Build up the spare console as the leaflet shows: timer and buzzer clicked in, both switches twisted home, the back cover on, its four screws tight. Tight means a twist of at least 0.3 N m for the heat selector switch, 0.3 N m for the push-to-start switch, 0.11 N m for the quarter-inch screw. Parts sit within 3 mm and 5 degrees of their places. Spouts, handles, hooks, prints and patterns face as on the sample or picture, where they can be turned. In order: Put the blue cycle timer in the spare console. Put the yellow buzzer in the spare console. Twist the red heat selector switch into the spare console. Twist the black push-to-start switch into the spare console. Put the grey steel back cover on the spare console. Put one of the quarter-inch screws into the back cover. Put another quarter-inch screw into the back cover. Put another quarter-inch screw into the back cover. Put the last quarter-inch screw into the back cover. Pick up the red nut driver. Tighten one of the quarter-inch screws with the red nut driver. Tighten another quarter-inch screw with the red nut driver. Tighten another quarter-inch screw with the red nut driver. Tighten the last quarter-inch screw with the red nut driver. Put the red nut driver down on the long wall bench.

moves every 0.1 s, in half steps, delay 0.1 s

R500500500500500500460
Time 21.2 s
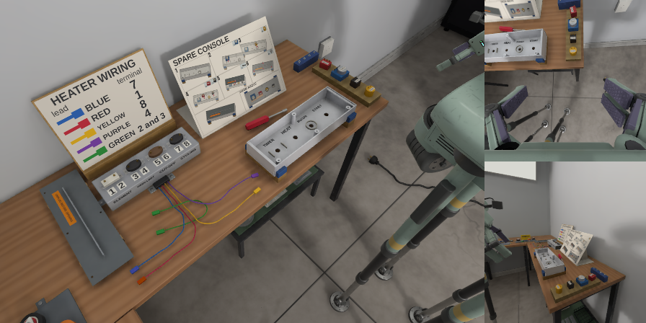C554 R655669467457586529573515566120e719691414

R492504507499500498460e502494495
R481512519499500498460e503476490
R461524541498500494463e504460486
R443538562497500492500e500432487
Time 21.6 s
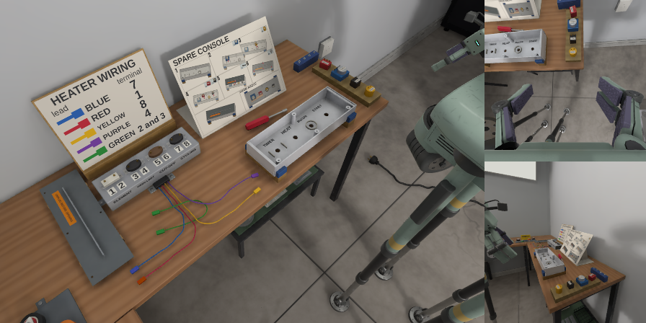C554 R652671470458586528573515566103e719689413

R434546573497500491500e493430515
R432548578499500490500e484448552
R429546577499500490500e478466577
R429546577499500490500e472468584
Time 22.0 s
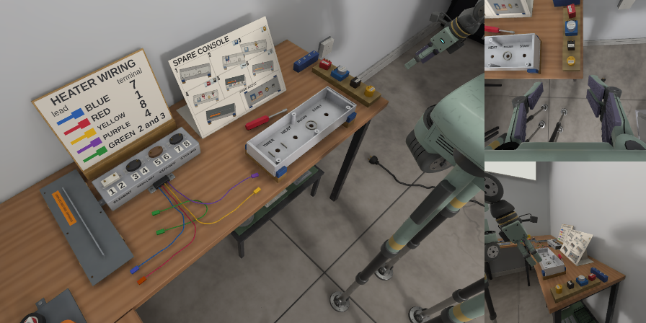C554 R638680486464590525574511566077e717676418

R429544577499500490500
R429546577499500490500
R429546577499500492500
R429546577499500492500
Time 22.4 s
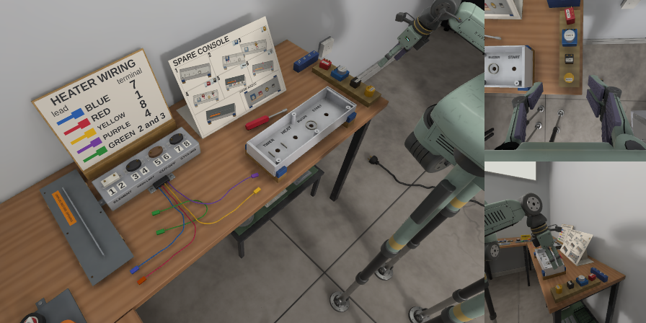C554 R623690502471593522574507567077e709669436

R429546577499500490500
R429546577499500490500e429494590
R427544578499500490500e425508589
R430544573499500492500
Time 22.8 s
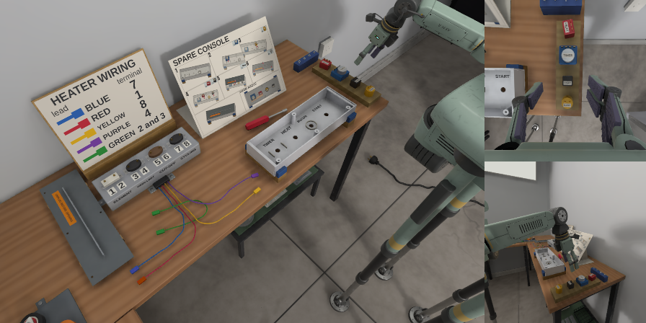C554 R608700518478595520574503567077e696666455

R444536559500500494500
R464522538501502496500
R482510521501502497500
hold
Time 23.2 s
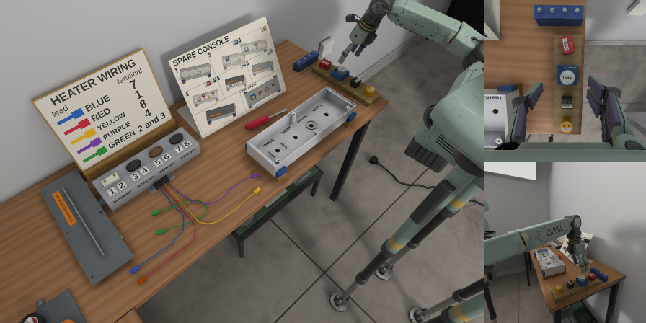C554 R598707529483597519575500566077e683667468

hold
hold
hold
hold
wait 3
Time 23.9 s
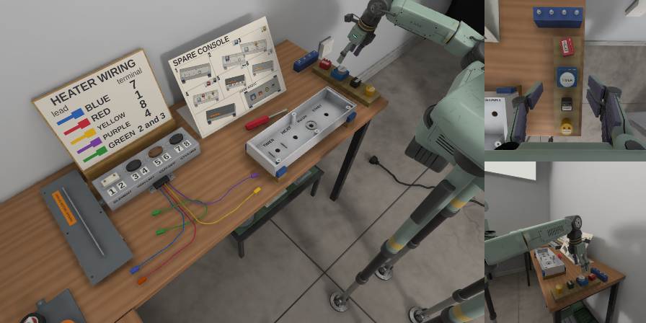C554 R598707529483597520575500566077e682667469

R497514510500500500494
R493532517
R495562516
R497584510
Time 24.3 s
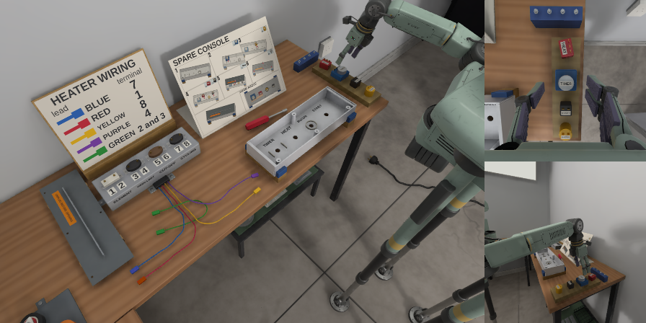C554 R597711532483597520575500566071e682668470

R497582503
R498566501
R500538500
R502518499
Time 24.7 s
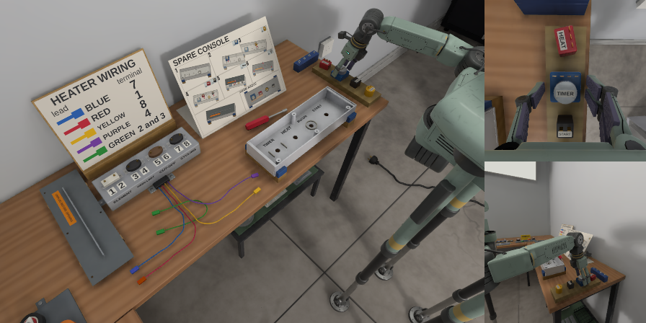C554 R597727532483597519575500566071e682676471

hold
hold
hold
R500500500500500500473
hold
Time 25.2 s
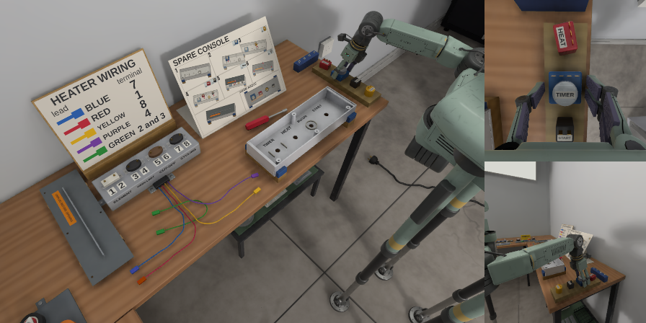C554 R597729532483597520575500566071e683677471

hold
hold
hold
hold
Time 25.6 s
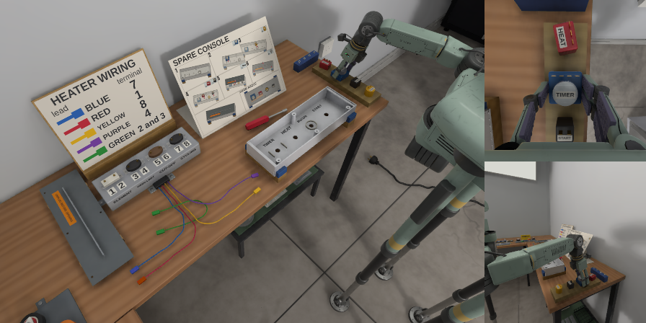C554 R597729532483597520575500566055e683677471

hold
hold
R500490500
R500472500
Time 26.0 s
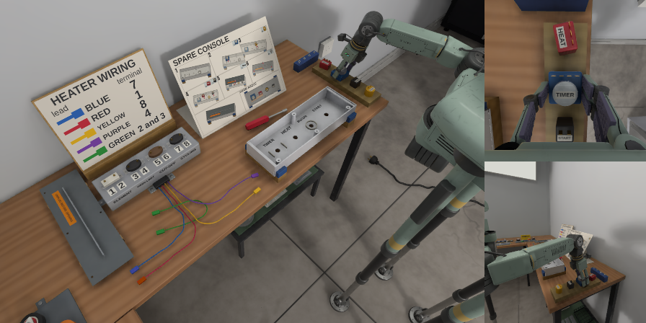C554 R597729532483597520575500566055e683677471

R497442497
R492414488
R480404471
R463418447
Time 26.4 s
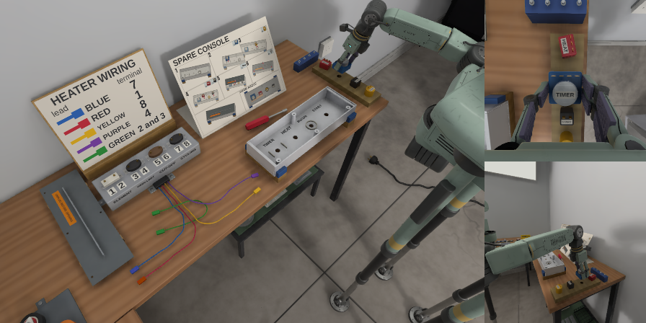C554 R596715531483597520575500566055e682672470

R448446427
R439474415
R438492411
R437498408498500501500e473488513
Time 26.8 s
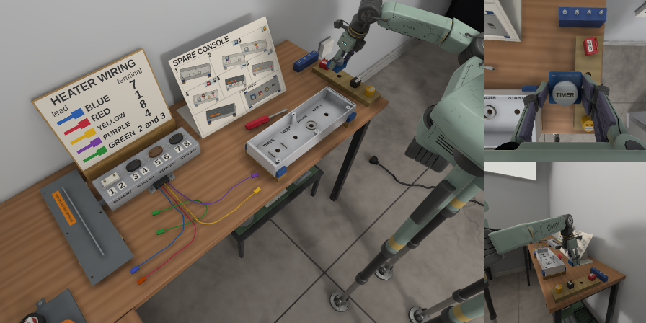C554 R585705515483596520575499566055e679663470

R437498409e467486515
R435500408
R435500410
R437500409
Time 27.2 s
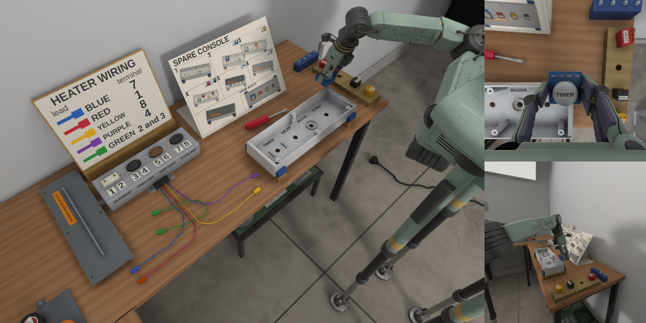C554 R571705495483597520575499566055e672659473

R437500409e438504530
R435498408e427508533
R435500408e421498527
R437498409e412502526
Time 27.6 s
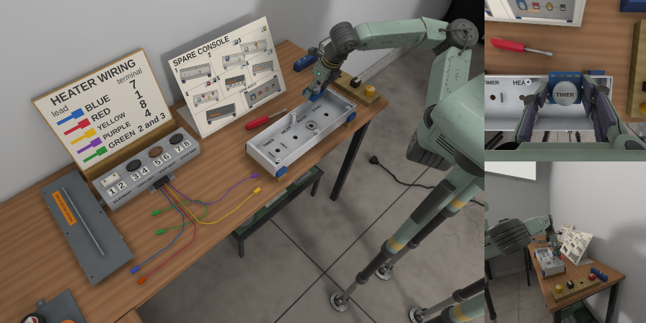C554 R557705476483597520575500566055e658657478

R437498408e404502522
R435500410
R437500409e396492506
R437498408e387506505
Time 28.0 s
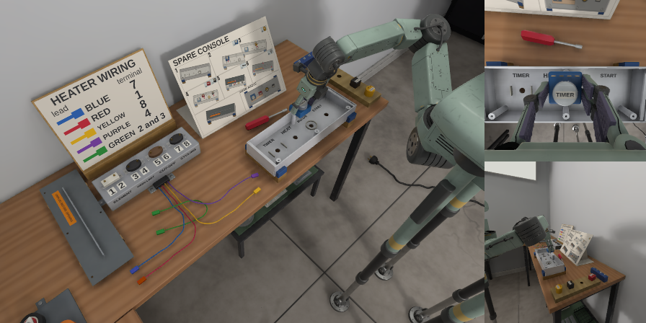C554 R544705456483597520575499566055e638655482

R435502410e391500495
R435508410
R446528423
R462560443
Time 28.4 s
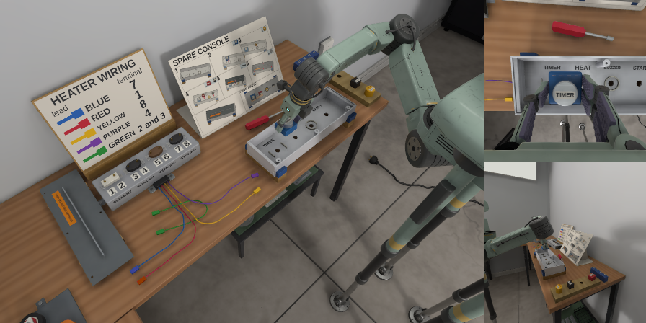C554 R530706437483597520575499566055e615654481

R479570469
R492552488498498501500
R499526498
R503510501
